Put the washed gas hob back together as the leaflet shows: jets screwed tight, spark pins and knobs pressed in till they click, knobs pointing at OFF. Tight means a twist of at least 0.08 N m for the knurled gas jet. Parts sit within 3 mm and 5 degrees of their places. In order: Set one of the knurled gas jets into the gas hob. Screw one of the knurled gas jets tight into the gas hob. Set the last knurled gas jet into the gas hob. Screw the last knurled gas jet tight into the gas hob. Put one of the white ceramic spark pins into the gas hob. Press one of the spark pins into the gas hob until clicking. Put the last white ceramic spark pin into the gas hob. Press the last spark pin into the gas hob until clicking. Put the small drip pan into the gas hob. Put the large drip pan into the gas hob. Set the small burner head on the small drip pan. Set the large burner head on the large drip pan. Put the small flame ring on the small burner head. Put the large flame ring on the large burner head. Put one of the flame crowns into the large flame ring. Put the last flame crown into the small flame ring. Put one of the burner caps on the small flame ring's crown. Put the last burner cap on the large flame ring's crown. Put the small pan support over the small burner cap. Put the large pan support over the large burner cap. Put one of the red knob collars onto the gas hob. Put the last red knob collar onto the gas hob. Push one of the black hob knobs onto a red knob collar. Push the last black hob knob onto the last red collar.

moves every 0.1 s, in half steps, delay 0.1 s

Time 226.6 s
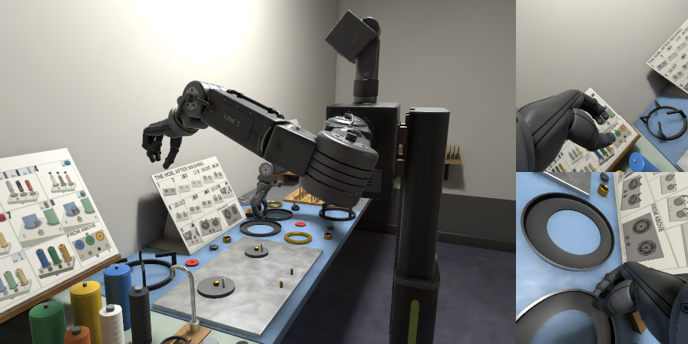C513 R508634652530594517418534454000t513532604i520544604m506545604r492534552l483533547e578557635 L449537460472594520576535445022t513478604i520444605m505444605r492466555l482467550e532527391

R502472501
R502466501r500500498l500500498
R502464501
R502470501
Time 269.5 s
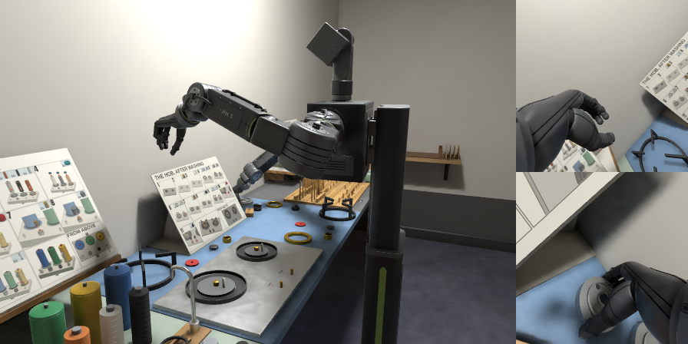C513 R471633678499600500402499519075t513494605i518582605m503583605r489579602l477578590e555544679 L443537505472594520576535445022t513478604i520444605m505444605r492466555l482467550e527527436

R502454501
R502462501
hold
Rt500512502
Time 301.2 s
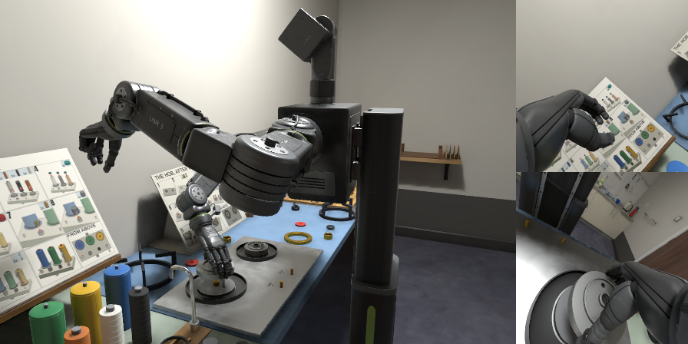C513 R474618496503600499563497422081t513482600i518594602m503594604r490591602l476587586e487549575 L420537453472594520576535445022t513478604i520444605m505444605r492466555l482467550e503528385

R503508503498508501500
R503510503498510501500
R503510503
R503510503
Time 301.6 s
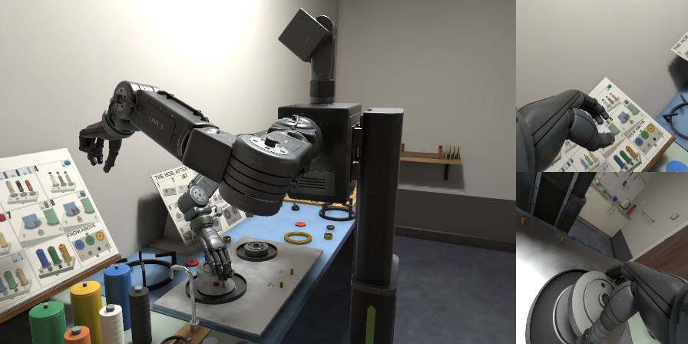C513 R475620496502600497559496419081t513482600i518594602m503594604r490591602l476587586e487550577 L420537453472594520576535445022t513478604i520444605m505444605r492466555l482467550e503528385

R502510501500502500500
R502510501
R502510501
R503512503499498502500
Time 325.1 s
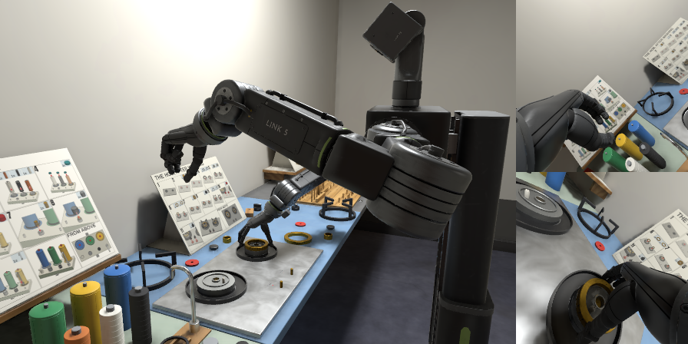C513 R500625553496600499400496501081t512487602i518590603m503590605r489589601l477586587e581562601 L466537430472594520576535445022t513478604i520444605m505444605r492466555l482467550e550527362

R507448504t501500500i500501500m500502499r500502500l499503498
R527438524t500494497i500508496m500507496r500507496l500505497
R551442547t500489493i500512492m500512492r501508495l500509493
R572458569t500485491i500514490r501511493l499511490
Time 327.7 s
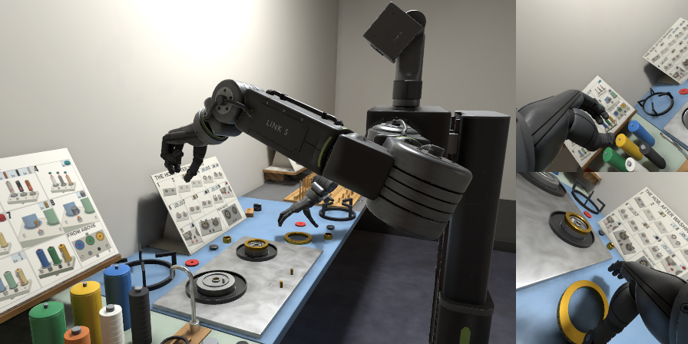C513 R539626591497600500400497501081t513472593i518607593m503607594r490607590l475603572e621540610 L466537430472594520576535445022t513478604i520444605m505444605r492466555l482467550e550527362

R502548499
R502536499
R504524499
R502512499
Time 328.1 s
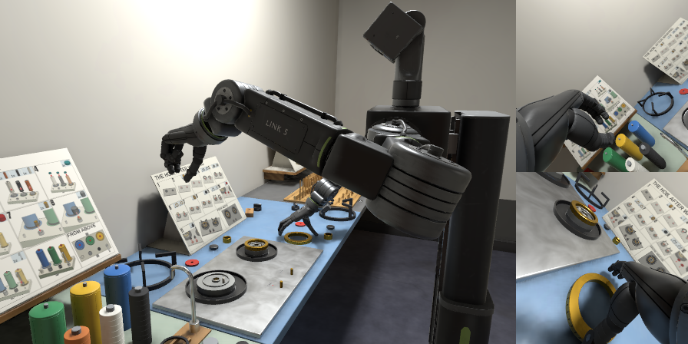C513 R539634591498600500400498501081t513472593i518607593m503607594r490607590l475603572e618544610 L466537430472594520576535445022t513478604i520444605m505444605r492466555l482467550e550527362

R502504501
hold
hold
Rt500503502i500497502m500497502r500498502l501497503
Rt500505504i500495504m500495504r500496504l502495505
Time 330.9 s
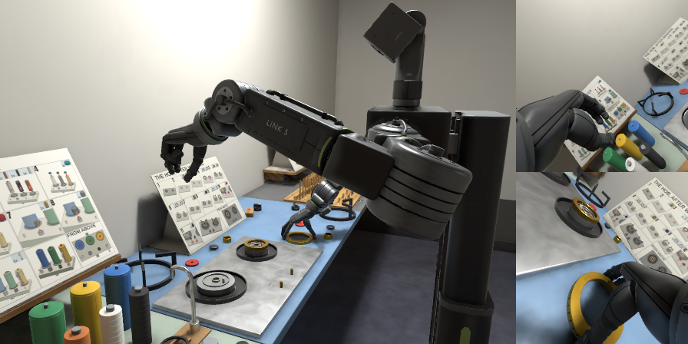C513 R539635591498600500400498501081t514479598i518593602m503594603r489590602l476587586e618544610 L466537430472594520576535445022t513478604i520444605m505444605r492466555l482467550e550527362

Rt499498498i500503498m500503498r500503498l500503498
Rt499493494i500510493m500510493r500510494l500509493
Rt498490490i500512491m500510492r500513492l499513489
Rt500494495m500509493
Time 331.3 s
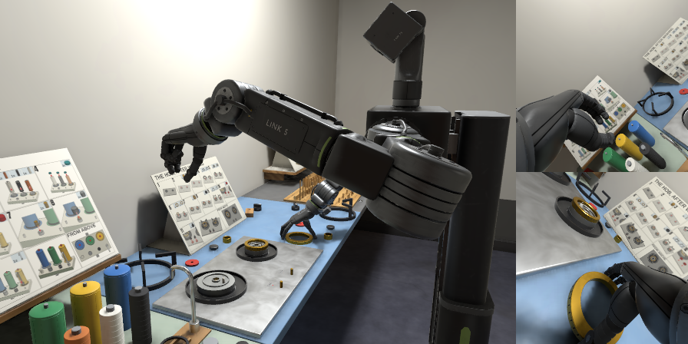C513 R539635591498600500400498501081t512473593i518602596m503602597r489599597l476594582e618544610 L466537430472594520576535445022t513478604i520444605m505444605r492466555l482467550e550527362

Rt501498498r500508494
Rt501502502
hold
Rl499503497
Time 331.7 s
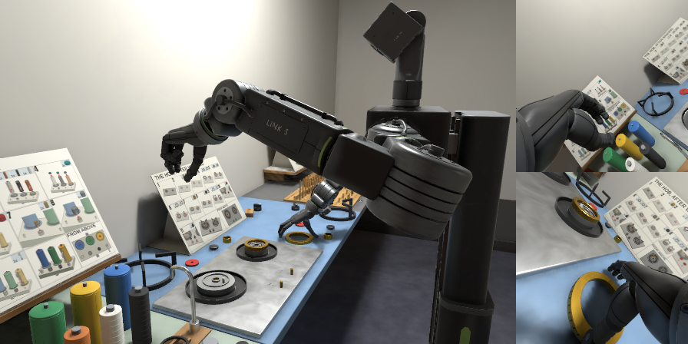C513 R539635591498600500400498501081t513472592i518606592m503607594r489607591l476598578e618544610 L466537430472594520576535445022t513478604i520444605m505444605r492466555l482467550e550527362

hold
Rl499503497
Rl499503496
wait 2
Rt500504503i499496503m500496503r500495504l501495505
hold
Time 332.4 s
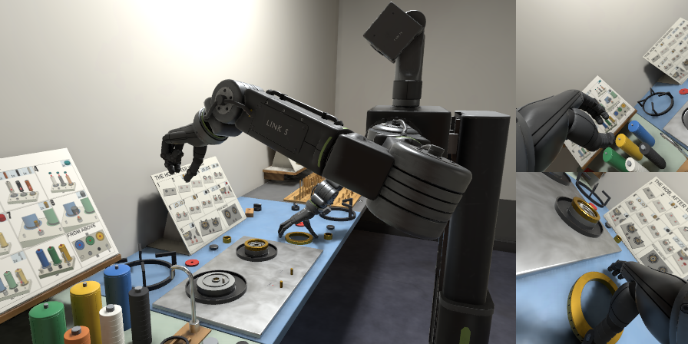C513 R539635591498600500400498501081t513472592i518606592m503607594r489607591l475601575e618544610 L466537430472594520576535445022t513478604i520444605m505444605r492466555l482467550e550527362

Rt500504503i500496503m500496504r500495504l501495505
Rt500503502i500497503m500496504r500495504l500495504
Ri500497503m500496504r500495503
Rt500502502i500496503m500494504r500494503l500496503
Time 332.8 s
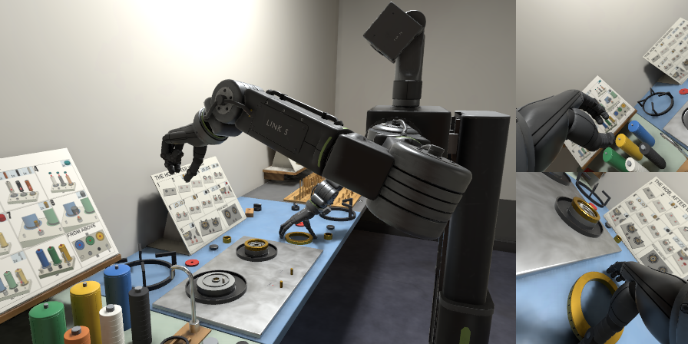C513 R539635591498600500400498501081t513477596i518602596m503602599r489601596l476594582e618544610 L466537430472594520576535445022t513478604i520444605m505444605r492466555l482467550e550527362

Rt500503502i500494504m500494503r500494503l500496503
Ri500494504m500493503r500496503l500495503
Rt500499499i500494504m500494503r500497502l500495503
Ri500493504m500495503r500496503
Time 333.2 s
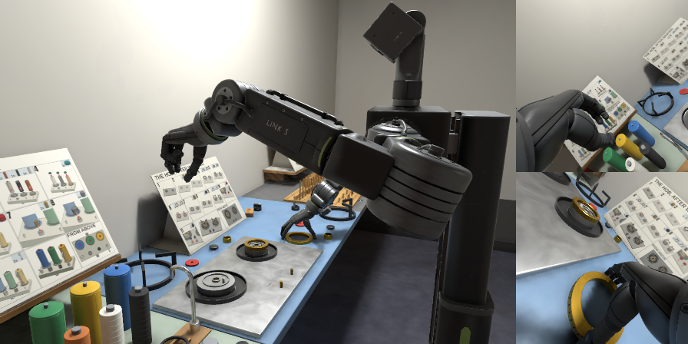C513 R539635591498600500400498501081t513479598i518596600m503595602r489595599l476589585e618544610 L466537430472594520576535445022t513478604i520444605m505444605r492466555l482467550e550527362

Ri500492503m500495502r500495502
Ri500497501m500494502r500495501
Rm500493501r500494500
Rr500495500
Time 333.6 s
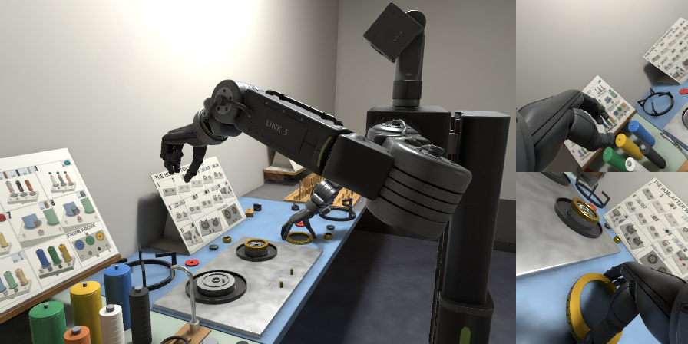C513 R539634591497600500400497501081t513477596i518591603m503592604r489587602l476586587e618544610 L466537430472594520576535445022t513478604i520444605m505444605r492466555l482467550e550527362

Rr500499500
Rm500496501l500504498
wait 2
Ri500513492m500509495r500518491l500509493
Rt499495496i500517487m500519486r500523486l499512490
Rt499494495i500514489m500520485r500518489
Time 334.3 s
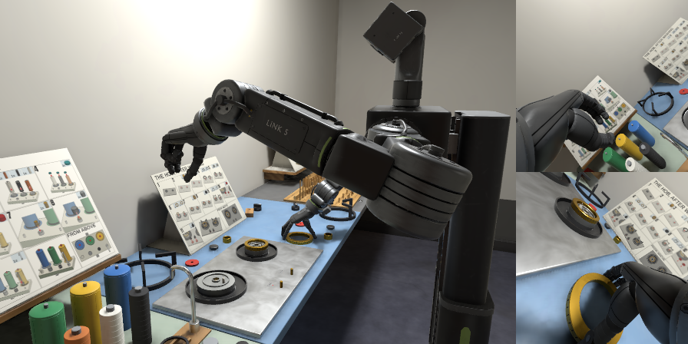C513 R539635591498600500400498501081t513477596i518597600m503595602r489597598l476594581e618544610 L466537430472594520576535445022t513478604i520444605m505444605r492466555l482467550e550527362

Ri500506495m500509493r500506495
Rt500498498m500501500l500503496
Rm500497503r500499501
hold
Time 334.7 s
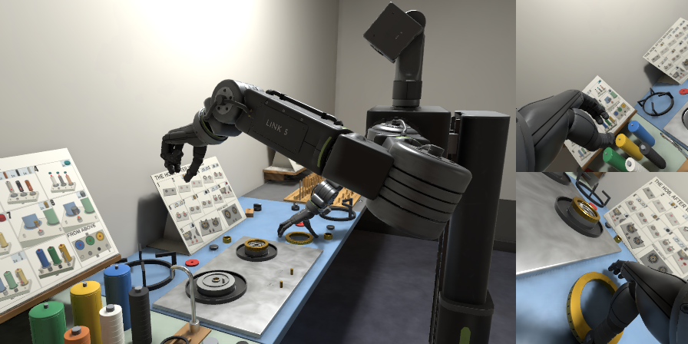C513 R539635591498600500400498501081t512471591i518607592m503609592r489608590l475601575e618544610 L466537430472594520576535445022t513478604i520444605m505444605r492466555l482467550e550527362

hold
Rt500502502i500498502m500498502r500498502l501497503
Rt500505504i500496504m500496504r500495504l501495505
Ri500495504m500496504r500495504l500495505
Ri500494504m500495504r500494504l500495504
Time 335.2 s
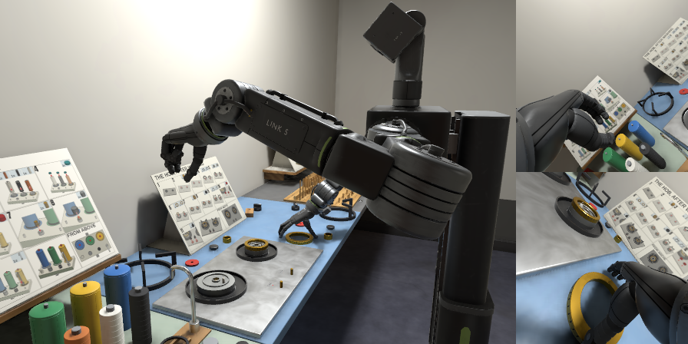C513 R539635591498600500400498501081t512474594i518605595m503605596r489605593l477597579e618544610 L466537430472594520576535445022t513478604i520444605m505444605r492466555l482467550e550527362

Rt500502502i500493505m500494504r500495504l500495503
Rt500499500m500494504r500495503l500496503
Rt500497498i500494504m500494504r500495503l500495503
Rt500497497i500492504m500494503r500494503l500496503
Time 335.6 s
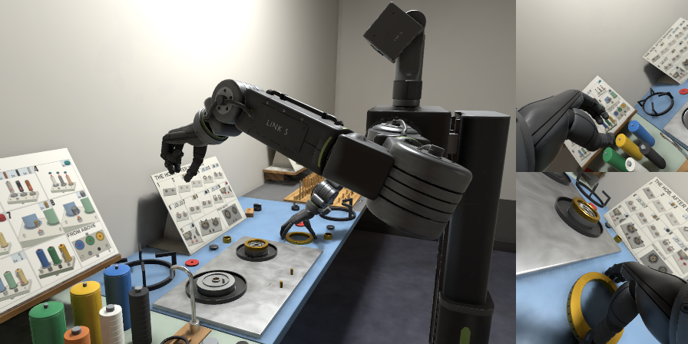C513 R539635591498600500400498501081t512475595i518597600m503597602r489598598l476591584e618544610 L466537430472594520576535445022t513478604i520444605m505444605r492466555l482467550e550527362

Ri500492504m500494503r500495503l500496503
Ri500493503m500494503r500495503
Ri500499500m500494502r500496502l500498501
Rt500499500m500493502r500495501l500498501
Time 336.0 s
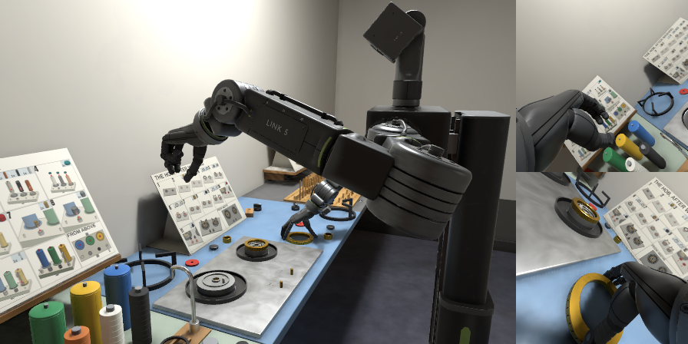C513 R539634591498600500400498501081t512473593i518590604m503594604r490591601l476587587e618544610 L466537430472594520576535445022t513478604i520444605m505444605r492466555l482467550e550527362

Rt500499499m500493501r500495501
Ri500502499r500495500
Rr500494500
Rt500499499r500495500
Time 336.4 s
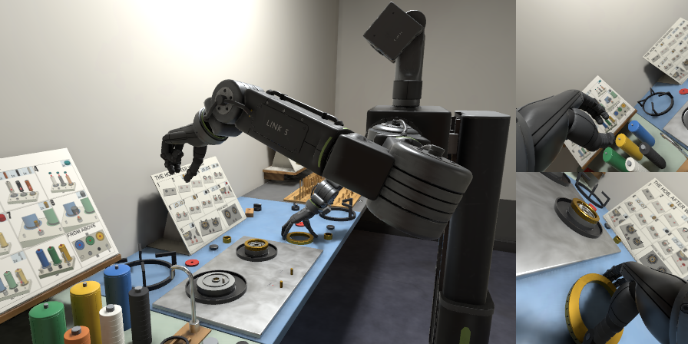C513 R539634591497600500400497501081t512472592i518591603m503591604r490586602l476585587e618544610 L466537430472594520576535445022t513478604i520444605m505444605r492466555l482467550e550527362

Ri500501500m500496501r500501500
Rt500498499
Rt500501500i500499500m501500500r500503500l500504498
Rt500505503i500495501m500498500r500501500
Rt500508505i500494502m500497501r500499500
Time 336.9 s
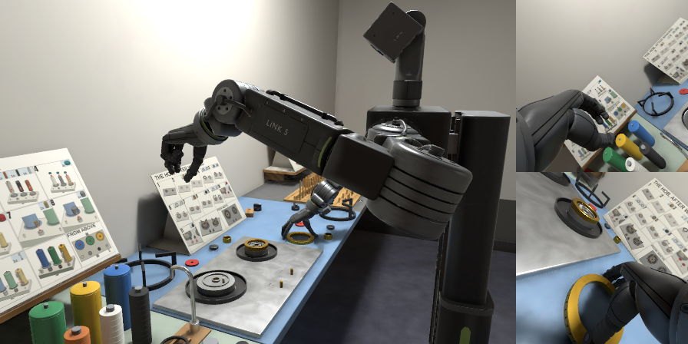C513 R539634591497600500400497501081t512471591i518592603m503591604r489587602l476587586e618544610 L466537430472594520576535445022t513478604i520444605m505444605r492466555l482467550e550527362

Rt500507505i500495502l500499500
Rt500502501i500499500m500498501l500499501
Rt500501501m500497501
Rt500503503i500498502m500495502r500498500l500502499
Rt500504503l500501500
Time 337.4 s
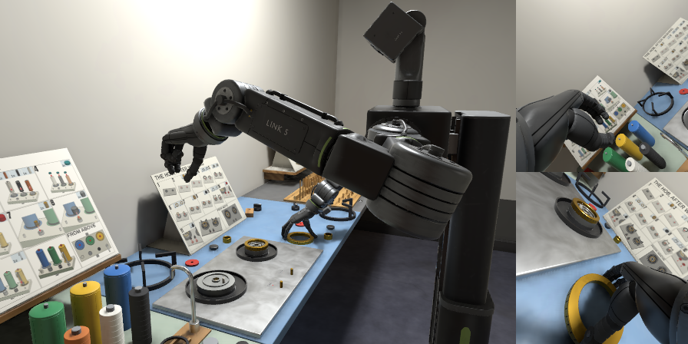C513 R539634591497600500400497501081t512475594i518588603m503591604r489586602l476588586e618544610 L466537430472594520576535445022t513478604i520444605m505444605r492466555l482467550e550527362

hold
Rr500498501
hold
Rt500505502i500496501m500494500
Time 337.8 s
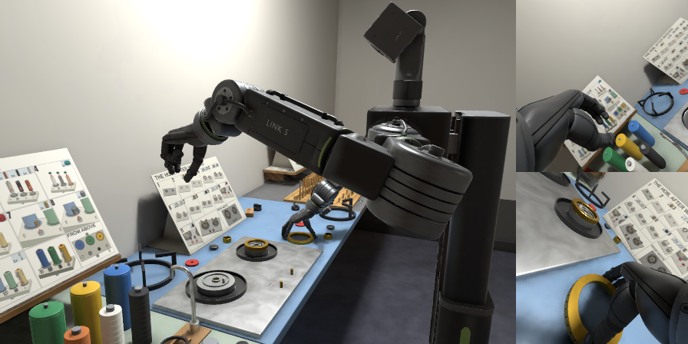C513 R539634591497600500400497501081t513476596i518588604m503591605r489585602l476589585e618544610 L466537430472594520576535445022t513478604i520444605m505444605r492466555l482467550e550527362

Rt499503502i500494502
hold
hold
Rt498505502i499492502
R502500501500500500500
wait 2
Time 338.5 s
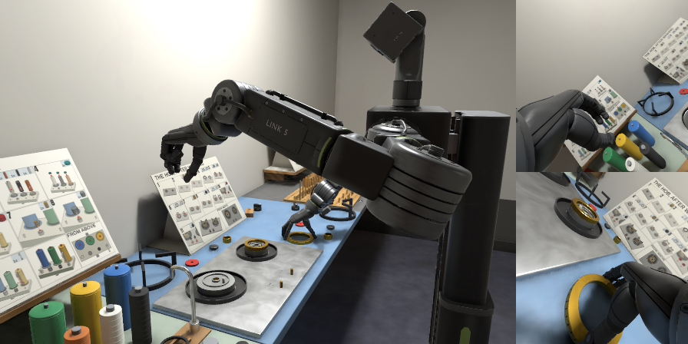C513 R539634591498600500400498501081t513477596i518588605m503589604r489585602l476589585e618544610 L466537430472594520576535445022t513478604i520444605m505444605r492466555l482467550e550527362

Rt498506503i500493502m501495501
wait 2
R502500501
hold
Rt497505502r501497500
Rt499502501i500497501m500498500r500499500
Rt500499500i500501500m500501500r499500500
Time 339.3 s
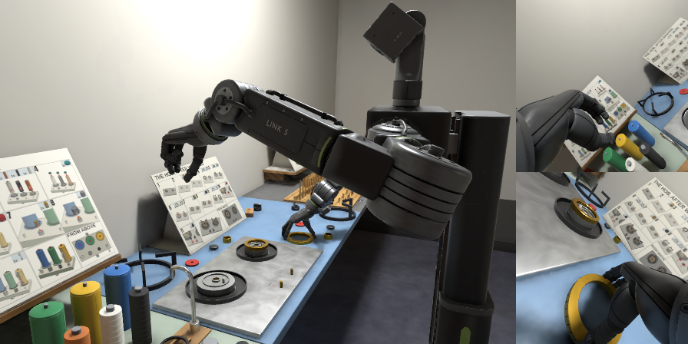C513 R539634591498600500400498501081t512477596i518588605m503588605r489585602l476589585e618544610 L466537430472594520576535445022t513478604i520444605m505444605r492466555l482467550e550527362

Rt501499500r500501500l500501499
Rt500499499i500501500m500502500r500502500l500502498
Rt500498498i500501499m500502499r500503500l500503498
Rt500497497i500503499m500504499r500504500l500504497
Rt500495495i500513492m500513492r500510495l499511491
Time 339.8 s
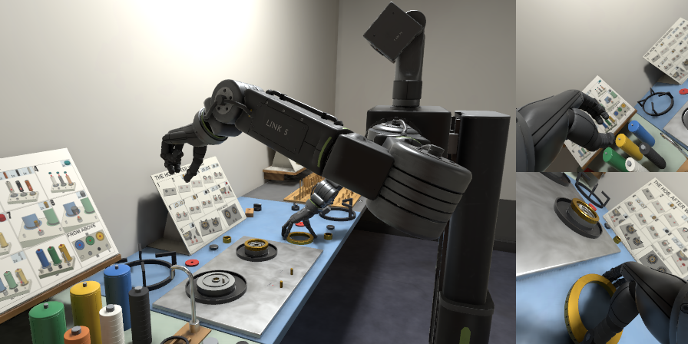C513 R539634591498600500400498501081t513474594i518590604m503591604r489588602l476591583e618544610 L466537430472594520576535445022t513478604i520444605m505444605r492466555l482467550e550527362

Ri499520485m500516490r500517490l499510491
Rt500497497i499515489
Ri500507493r500510493l500503496
Ri500501499
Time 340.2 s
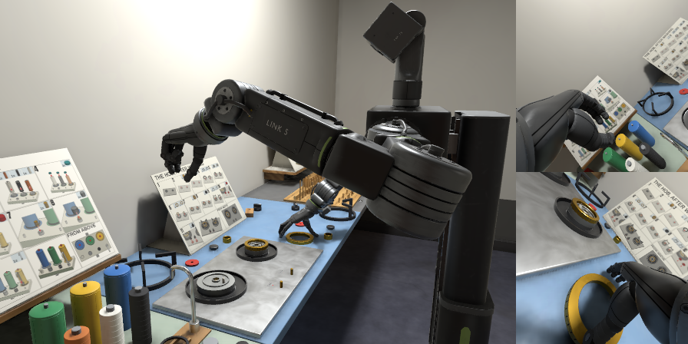C513 R539634591498600500400498501081t513470589i517606594m503606595r489603594l475601575e618544610 L466537430472594520576535445022t513478604i520444605m505444605r492466555l482467550e550527362

Rt500501501r501502498
R502492499t500502503
R502482499
R502480499t500502502
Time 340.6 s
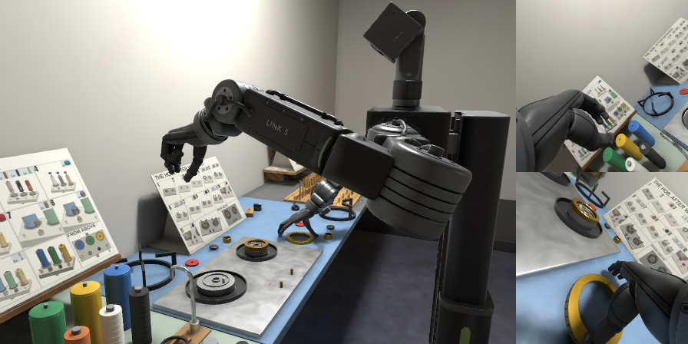C513 R539634591498600500400498501081t513471591i517607593m503607594r490607591l476601575e619543610 L466537430472594520576535445022t513478604i520444605m505444605r492466555l482467550e550527362

hold
hold
hold
hold
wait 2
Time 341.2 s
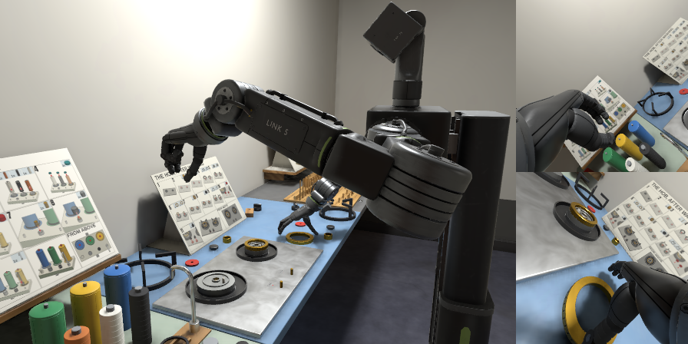C513 R539632590498600500400498501081t513472592i517607593m503607594r490607590l476601575e619542610 L466537430472594520576535445022t513478604i520444605m505444605r492466555l482467550e550527362

R508506500
R514512502
R514516502
R510516501
hold
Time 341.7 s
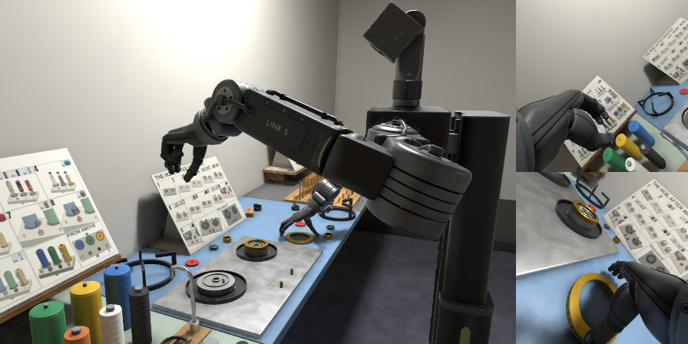C513 R541634591498600500400498501081t513472592i517607593m503607594r490607590l476601575e620543610 L466537430472594520576535445022t513478604i520444605m505444605r492466555l482467550e550527362

hold
hold
Rt500503502i500496503m500496502r500498502l501497503
Rt500505504i500494505m500494504r500496504l501495505
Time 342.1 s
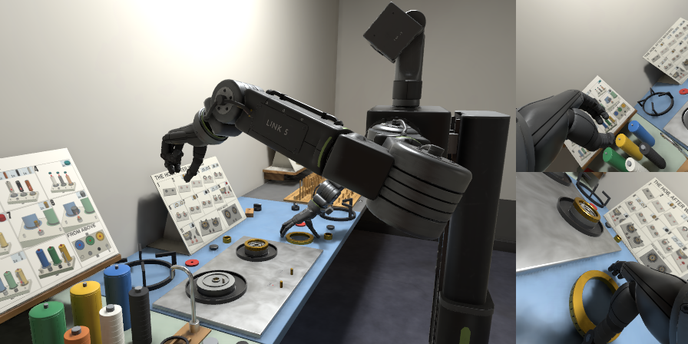C513 R541635591498600500400498501081t513473593i517606593m503607594r490607591l476600576e620543610 L466537430472594520576535445022t513478604i520444605m505444605r492466555l482467550e550527362

Ri500494504r500496504l501495505
Ri500493504m500495503r500495504l500495504
Rt500502501i500493504m500495503r500494504l500495503
Rt500502501m500495503r500493504l500496503
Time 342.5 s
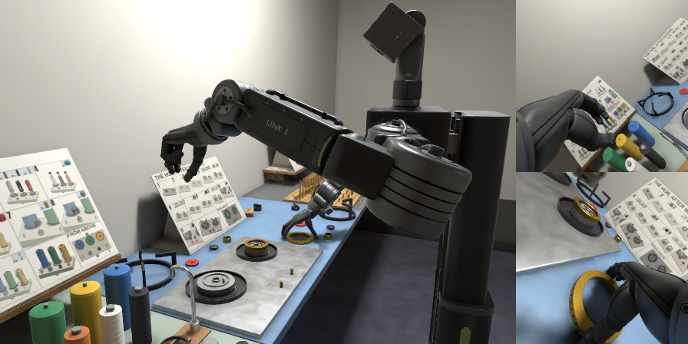C513 R541635591498600500400498501081t513478597i517598599m503600599r490601596l477593582e620543610 L466537430472594520576535445022t513478604i520444605m505444605r492466555l482467550e550527362

Rt500503502i500496503m500496503r500494504l500495503
Rt500504502i500501499m500496503r500494503l500496503
Rt500504502i500501499m500496503r500494503l500496503
Rt500504502m501500500r500494503
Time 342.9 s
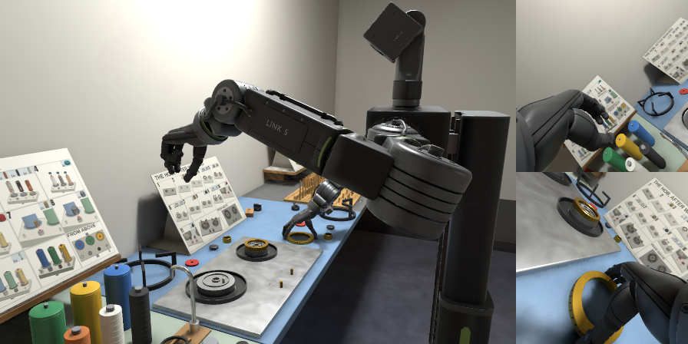C513 R541635591497600500400498501081t513481599i517596600m503596602r490594600l477588585e620543610 L466537430472594520576535445022t513478604i520444605m505444605r492466555l482467550e550527362

Rm500500499r500499501
Ri500498501m500497500l500501499
Rt499506502i500496502m500495502r500497501
Rt500509502i500494502m500494502r500496501
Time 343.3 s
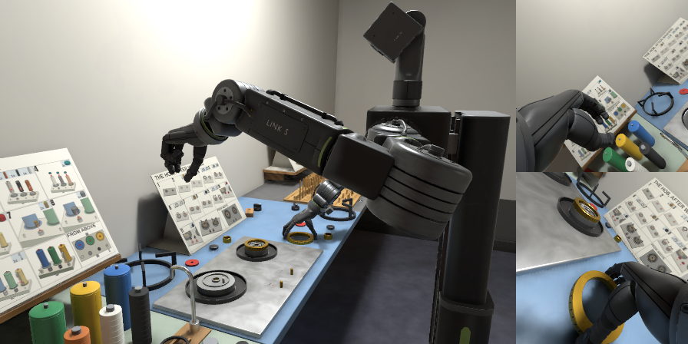C513 R541635591498600500400498501081t513484600i517596600m503596602r490593601l477586587e620543610 L466537430472594520576535445022t513478604i520444605m505444605r492466555l482467550e550527362

Ri500495502m500494502
Rt499509502i500494502m500492502r500496501l499501499
Ri500494503
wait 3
R500492500
R500480500t497507502
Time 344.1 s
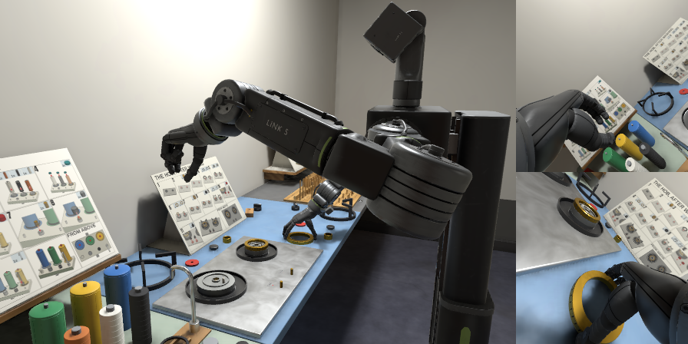C513 R541635591497600500400497501081t514485601i518596601m503596602r490593601l477584588e620543610 L466537430472594520576535445022t513478604i520444605m505444605r492466555l482467550e550527362

R500464500
R502454499
R502462499
R502478499
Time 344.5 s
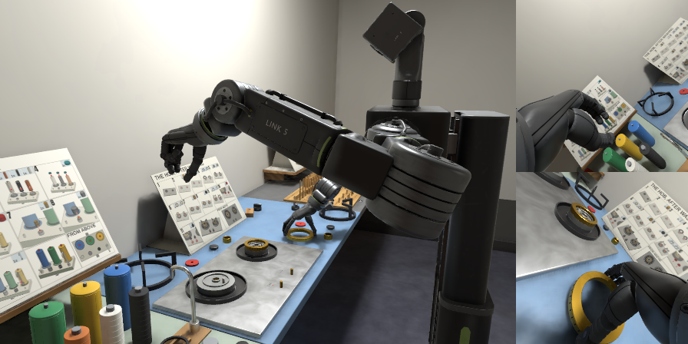C513 R541629591498600500400498501081t513485601i518595601m503596603r489593601l477585588e622539610 L466537431472594520576535445022t513478604i520444605m505444605r492466555l482467550e550527362

hold
hold
hold
hold
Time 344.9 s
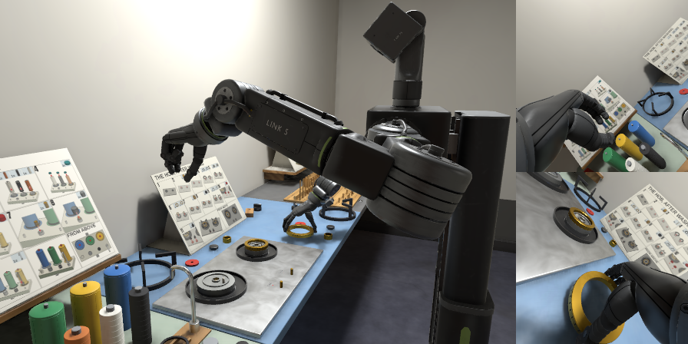C513 R541627591498600500400498501081t513485601i518595601m503596603r489593601l477585587e622539610 L466537430472594520576535445022t513478604i520444605m505444605r492466555l482467550e550527362

hold
Rt496507501m501491502r501496501
hold
R501498498
hold
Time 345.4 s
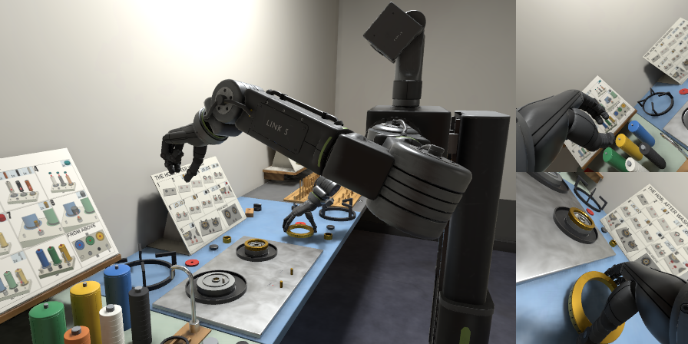C513 R541627591498600500400498501081t513485601i518595601m503596603r490593601l477585587e622539610 L466537430472594520576535445022t513478604i520444605m505444605r492466555l482467550e550527362

hold
R502498499
hold
R502482499
R501454496t498506501i499495501
R489428480
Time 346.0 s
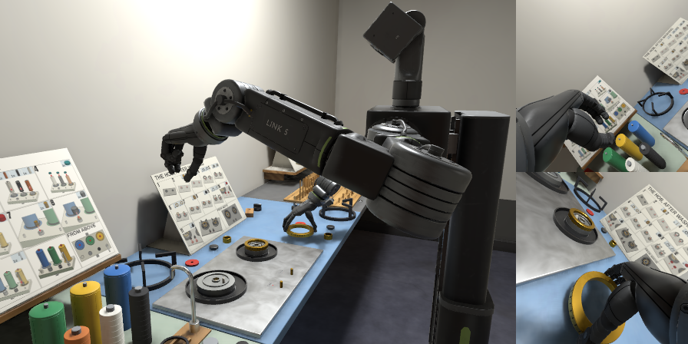C513 R541625590498600500400498501081t512485601i518595601m503596603r490593601l476586587e623537610 L466537431472594520576535445022t513478604i520444605m505444605r492466555l482467550e550527362

R472416457
R453426429
R440448409
R430466398
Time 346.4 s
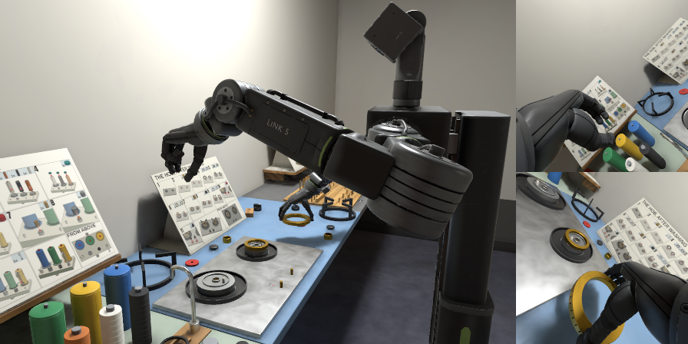C513 R535613582498600500400498501081t512485600i517595600m503595603r490593601l476586587e623536610 L466537430471594520576535445022t513478604i520444605m505444605r492466555l482467550e550527362

R425476393
R426480391498500501500t499506502i499495502e391566491
R428484391e383564481
R428486391e379560471
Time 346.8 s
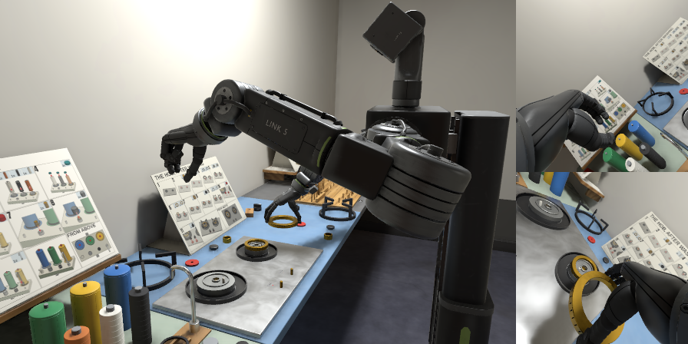C513 R520609561498600499400498501081t513484600i517594601m503595603r490592601l476586587e601550610 L466537430472594520576535445022t513478604i520444605m505444605r492466555l482467550e550527362

R428490391e377560458
R426492391e377556448
R428496391e380550438
R428498391498498501500e386544430
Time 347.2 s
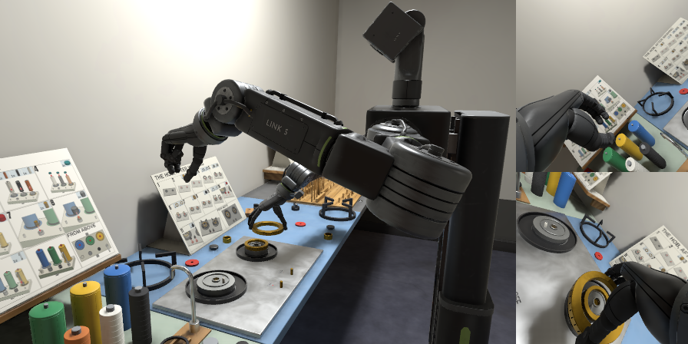C513 R508608544498600499400498501081t513484601i517595601m503595603r490592601l476586587e585558604 L466537430472594520576535445022t513478604i520444605m505444605r492466555l482467550e550527362

R428502391e393538421
R428506391e399532413
R427508393e407526406
R427510393e415522402
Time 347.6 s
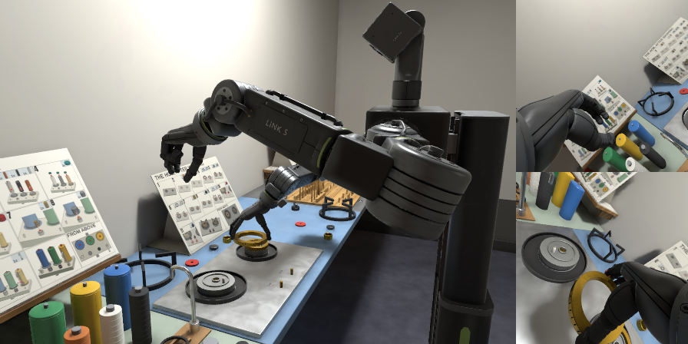C513 R493609522498600498400498501081t513484601i517595601m503595603r490592601l476586587e561567586 L466537430472594520576535445022t513478604i520444605m505444605r492466555l482467550e550527362

R427512393e422518398
R429514396497500503500e429512394
R429516396e438506392
R439524411e452506400
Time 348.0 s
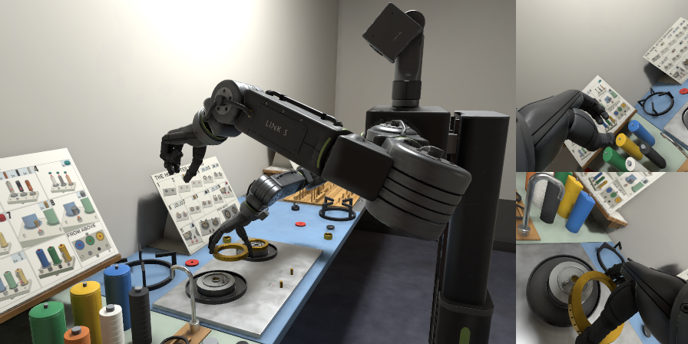C513 R480612503498600497400498501081t513484601i517595601m503595603r490592601l476586587e547569567 L466537430472594520576535445022t513478604i520444605m505444605r492466555l482467550e550527362

R459538437e473510424
R478538467
R492526490
hold
